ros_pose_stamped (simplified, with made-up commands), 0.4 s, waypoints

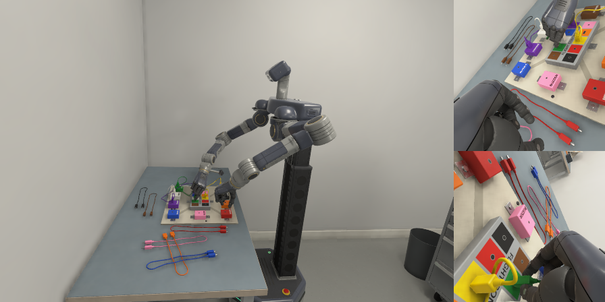R 493 95 858, 42 9 -90, -3 100 8, 0, tips 11 37 123, 16 58 126, 7 45 63, -10 43 56, -22 42 51. L 361 371 964, -8 -12 -99, -82 58 0, 11, tips 15 -28 125, 15 -65 125, 6 -44 74, -10 -40 66, -21 -39 59. Base. Camera 499 1340 1485, -13 -95 -27, -99 12 5
right_pose: {position: {x: 0.4928, y: 0.0954, z: 0.8583}, orientation: {x: -0.004, y: 0.975, z: 0.044, w: 0.217}}
right_gripper: {position: 0.0000}
right_thumb: {thumb_x: 0.0114, thumb_y: 0.0374, thumb_z: 0.1233}
right_index: {index_x: 0.0159, index_y: 0.0582, index_z: 0.1257}
right_middle: {middle_x: 0.0067, middle_y: 0.0448, middle_z: 0.0626}
right_ring: {ring_x: -0.0099, ring_y: 0.0429, ring_z: 0.0560}
right_little: {little_x: -0.0217, little_y: 0.0416, little_z: 0.0511}
left_pose: {position: {x: 0.3606, y: 0.3707, z: 0.9635}, orientation: {x: 0.458, y: -0.886, z: 0.033, w: 0.064}}
left_gripper: {position: 0.0112}
left_thumb: {thumb_x: 0.0149, thumb_y: -0.0284, thumb_z: 0.1246}
left_index: {index_x: 0.0154, index_y: -0.0655, index_z: 0.1252}
left_middle: {middle_x: 0.0058, middle_y: -0.0438, middle_z: 0.0744}
left_ring: {ring_x: -0.0101, ring_y: -0.0400, ring_z: 0.0659}
left_little: {little_x: -0.0212, little_y: -0.0393, little_z: 0.0593}
base: {forward: 0.0000, left: 0.0000, turn_left: 0.000}

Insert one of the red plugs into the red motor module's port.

right_pose: {position: {x: 0.4936, y: 0.0956, z: 0.8615}, orientation: {x: -0.008, y: 0.976, z: 0.020, w: 0.215}}
right_gripper: {position: 0.0001}
right_thumb: {thumb_x: 0.0174, thumb_y: 0.0615, thumb_z: 0.1135}
right_index: {index_x: 0.0208, index_y: 0.0306, index_z: 0.1132}
right_middle: {middle_x: 0.0067, middle_y: 0.0442, middle_z: 0.0631}
right_ring: {ring_x: -0.0100, ring_y: 0.0432, ring_z: 0.0558}
right_little: {little_x: -0.0213, little_y: 0.0416, little_z: 0.0511}
left_pose: {position: {x: 0.3611, y: 0.3710, z: 0.9636}, orientation: {x: 0.458, y: -0.886, z: 0.033, w: 0.064}}
left_gripper: {position: 0.0115}
left_thumb: {thumb_x: 0.0150, thumb_y: -0.0287, thumb_z: 0.1247}
left_index: {index_x: 0.0159, index_y: -0.0651, index_z: 0.1251}
left_middle: {middle_x: 0.0057, middle_y: -0.0439, middle_z: 0.0746}
left_ring: {ring_x: -0.0102, ring_y: -0.0402, ring_z: 0.0655}
left_little: {little_x: -0.0215, little_y: -0.0393, little_z: 0.0587}
base: {forward: 0.0001, left: -0.0001, turn_left: 0.000}
